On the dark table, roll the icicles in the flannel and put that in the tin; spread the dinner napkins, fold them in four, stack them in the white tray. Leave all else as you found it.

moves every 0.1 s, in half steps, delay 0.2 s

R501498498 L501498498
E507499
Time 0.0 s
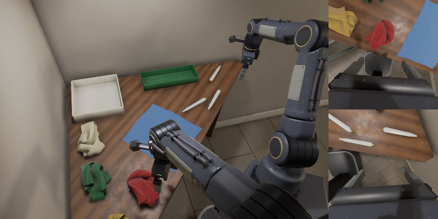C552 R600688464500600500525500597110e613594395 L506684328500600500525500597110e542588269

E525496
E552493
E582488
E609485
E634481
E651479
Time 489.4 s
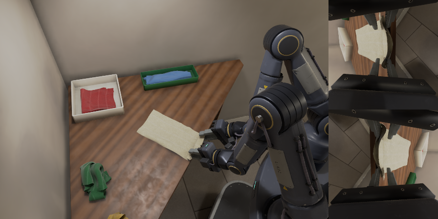C552 R548714385431568524436427523016e594603401 L537715364444568547552573456016e566597331

hold
R501498497500500500497 L502498499500500500497
hold
R502500499500500500497 L502498499500500500497
hold
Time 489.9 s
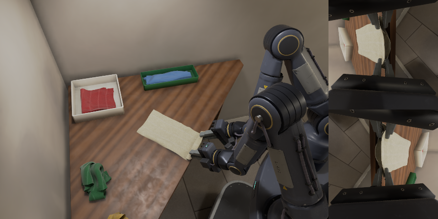C552 R548714385431568524436427523008e594603401 L537715364443568547552573456009e566597331

R502500499500500500497 L500500500500500500497
hold
hold
R502498499501500502505 L502498499500500500505
L502500499
R502500499500500500500
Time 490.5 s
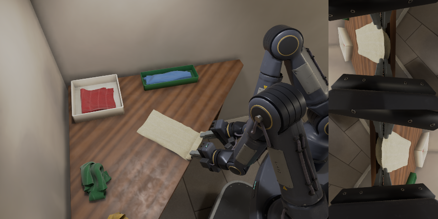C552 R548715385431568524436427523002e594603401 L536715364444568547552573456002e566597331

L502500499
R502500499
R503500498 L501500497
L501502497
hold
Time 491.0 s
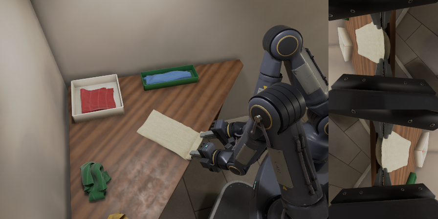C552 R549715385431568524436427523002e594603401 L537715364444568547552573456002e566597331

R502500499 L502500499
R503500498 L502500499
hold
L502500499
R502500499 L502502499
hold
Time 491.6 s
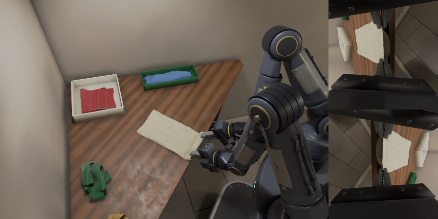C552 R549715385431568524436427523002e593604401 L537716364444568547552573456002e566598331

R502500499
hold
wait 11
R498486501496504500500 L497486499503496496500e507486487
R493474504490506499500 L492470502507492492500
R491464508487508498500 L490458506508490489500e499462441
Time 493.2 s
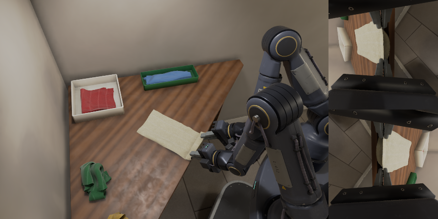C552 R549715385431568524436427523002e593604401 L537716364444568547552573456002e566598332

R485458511487510498500 L487454505507490487500e496460429
R482450513489506497500 L482448508502494487500
R478444514493502495500 L476444511500496491500
R475440516496500493500 L474440515498496492500
R473440517498500492500 L473440513496498493500
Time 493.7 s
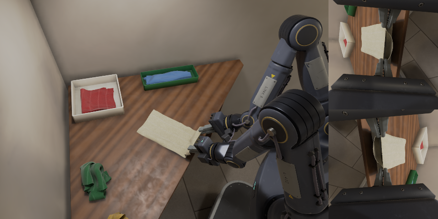C552 R545704388434572521436432535002e609591403 L532704366448572546563568464002e569586314

R471438518498500492500 L471440514496498493500
R470436519498500492500 L472438516496498493500
R471438521498498492500 L473440517496498493500
R471440521498498492500 L473440517498498492500e586502546
R468440520499496494500 L471436518499494494500e573508544
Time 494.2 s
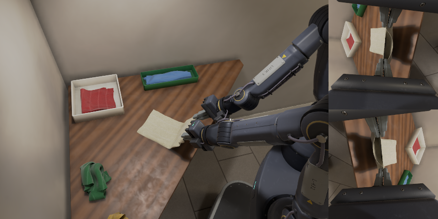C552 R536687392440577518431438537002e622582396 L525687370453577543569562463002e589580313

R468444520500492496500 L473440517498490497500e558514541
R467444523501486497500 L474442519501486497500e550518541
R465444524503484498500 L476446518502484499500
R464444525504484500500 L477446520503484501500
R462444526504484500500 L475446521503484501500
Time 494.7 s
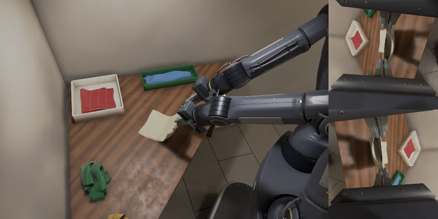C552 R528673398442580514426441533002e627583403 L518672375454580539574559467002e603582322

R462448526504484500500 L477448520504484500500
R462446526504484500500 L478446522504484500500
R464446525503486498500 L478446522502484499500
R465444527504484500500 L481446522502484499500
R465446524505480502500 L487446521505482502500
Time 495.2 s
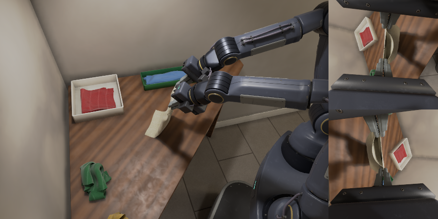C552 R516656406441580507422441518002e625588411 L511656382448579533579559482002e611590334

R469448522505478504500 L491448521506478506500
R472446523507474508500 L497446523505472509500e520534535
R476448523508472509500 L504448523505470509500e521538537
R477450520508472509500 L506448522505470509500
R479454519506472510500 L506454522505472509500
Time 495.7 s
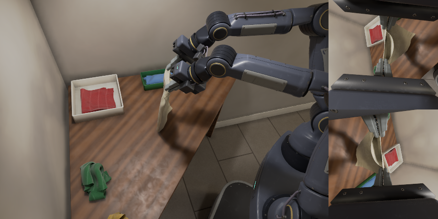C552 R508643413438579500421438501002e622592416 L508643388440576525579562499002e614596341

R483464514505478509500 L504466516504478507500
R489474509504486507500 L503474510503486505500
R496486500 L503486501502494503500
R499494498 L503496496503498501500
hold
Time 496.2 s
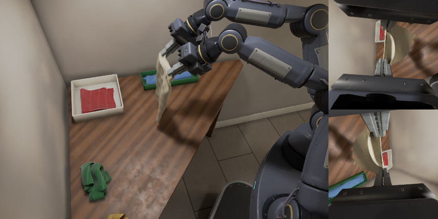C552 R503633418434574489428433481002e620596421 L509632394431571513572567519002e617606349

L501498497
hold
hold
L500498496
R500498496502498499500 L501498493
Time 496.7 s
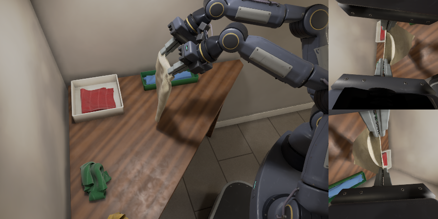C552 R502632418433574489429433481002e619597421 L509632394430571513572567520002e617606349

hold
hold
hold
hold
L501498497
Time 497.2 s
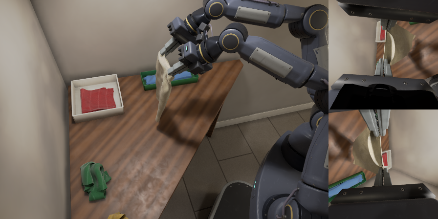C552 R502632418434574489429433480002e619597421 L509632394430571513572567520002e617606349

hold
B503500500
B512500500
B525500500
B538500500
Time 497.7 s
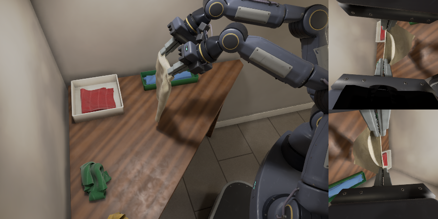C552 R502632418434574489429433480002e617597422 L508631394430571513572567520002e615606350

B548500501
B556500501
B560500500
R501498497 B561500500
B560500501
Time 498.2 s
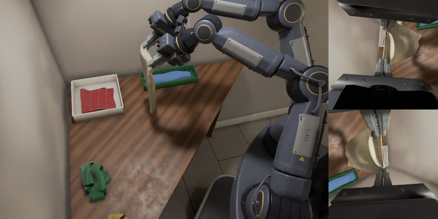C552 R480632430434574489429433480002e593597435 L486632406430571513572567520002e591606363

B556500501
B551500500
B541500500
B530500500
B516500500
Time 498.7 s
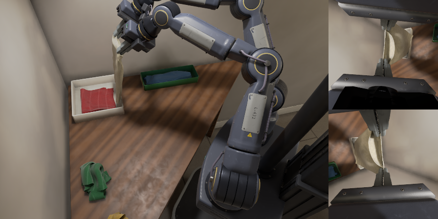C552 R454632444434574488428433480002e572597447 L461632420431571513572567520002e570606375

hold
hold
hold
hold
R497500499 L497500499
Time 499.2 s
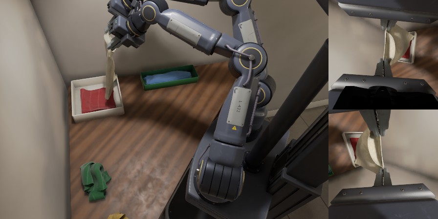C552 R448632448434574488429433480002e565596451 L455631424430571513572567520002e563606379

hold
hold
R503498496
hold
hold
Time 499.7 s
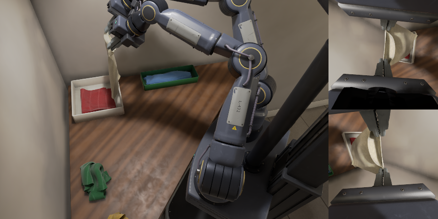C552 R448632448434574488429433480002e564597451 L454632424430571513572567520002e563606379

hold
hold
hold
hold
hold
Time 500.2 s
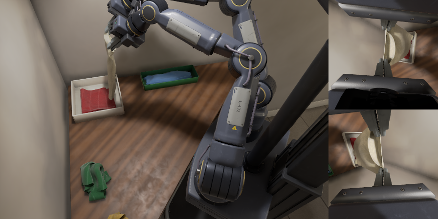C552 R448632448434574488429433480002e565597451 L454632424430571513572567520002e563606379

hold
hold
hold
hold
hold
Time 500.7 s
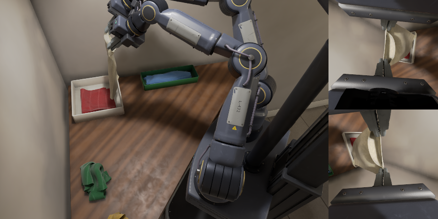C552 R448632448434574488429433480002e565597451 L454632424430571513572567520002e563606379

hold
hold
hold
hold
hold
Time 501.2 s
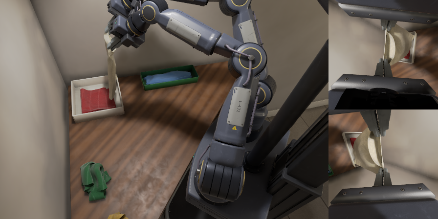C552 R448632448434574488429433480002e565597451 L454632424430571513572567520002e563606379

hold
hold
R490504499 L498500501
R478512501500502500500 L493502504
R478522501 L493510504
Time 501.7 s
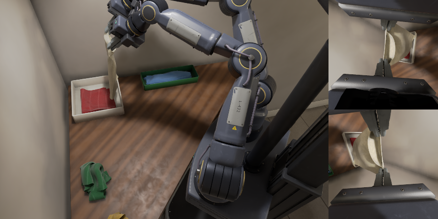C552 R448632448434574488429433480002e565597451 L454632424430571513572567520002e563606379

R486526499 L497518502
R495524498 L502522499
R498524497 L503522496
R501514497 L503514496
hold
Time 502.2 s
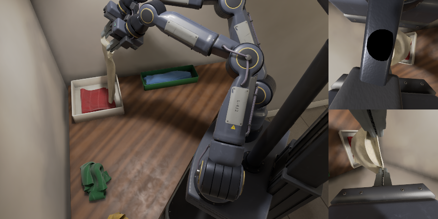C552 R443638449434574489428433480002e560600452 L453636426430571513572567520002e562608381

hold
hold
hold
hold
hold
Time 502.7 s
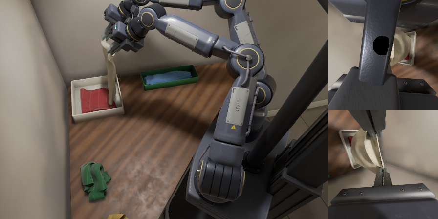C552 R443640449434574489428433480002e561600452 L453638426430571513572567520002e562608381

hold
hold
hold
hold
hold
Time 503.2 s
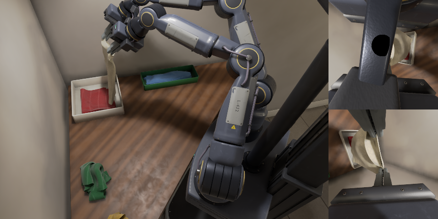C552 R443640449434574489428433480002e561600452 L453638426430571513572567520002e562608381

hold
hold
hold
hold
hold
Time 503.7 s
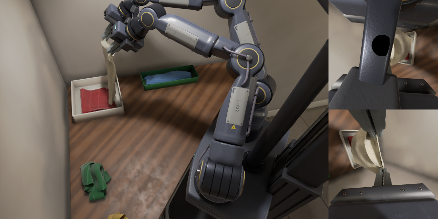C552 R443640449434574489428433480002e561600452 L453638426430571513572567520002e562608381

hold
R497508499 L501502497
R495516498 L499508498
R490518499 L491512496
R484516495 L484512493
R477516492 L475512489
R472514491 L470512487
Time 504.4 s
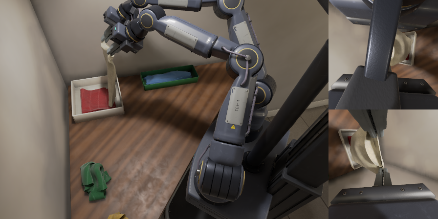C552 R442643449434574489428433481002e558601453 L452640426430571513572567520002e561609382

R466514489 L463512487
R464518488 L460516486
R463522487501500502500 L458520482501500502500
R464524488500500504500 L456524483500500504500
R464526488500502504500 L456528483498500505500
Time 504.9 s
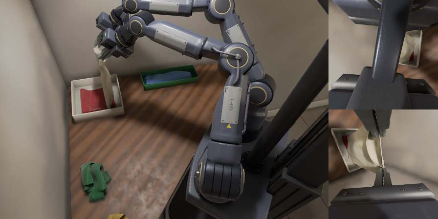C552 R434647447434574489428433480002e551605451 L443644423431571513572567520002e555609383

R464530488498502505500 L457530485498500505500
R463532487498500505500 L459532484498500505500
R464532488499500507500 L459534484498500505500
R467534486499500507500 L462536485498500505500e469510506
R468536488499500507500 L463536487499500507500
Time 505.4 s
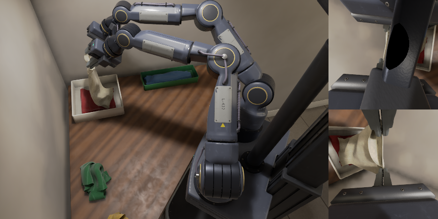C552 R423656444431572488431430481002e542612449 L431652420428568512569570519002e547612386

R469534490498500505500 L465534487499500507500
R469534490498500505500 L468536488498500505500
R471534489499500507500 L469536490498500505500
R472532491 L471532489498500505500
R476528490500500504500 L476528490498500505500
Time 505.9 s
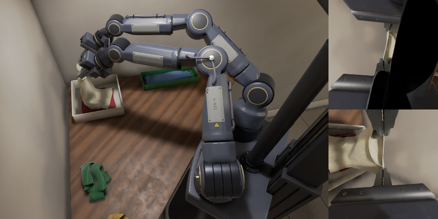C552 R414666441427568487435426482002e535621448 L421663417424564511565574518002e540616388

R482522492498500505500 L482524492500500504500
R491512496 L490514494
hold
hold
L503496498
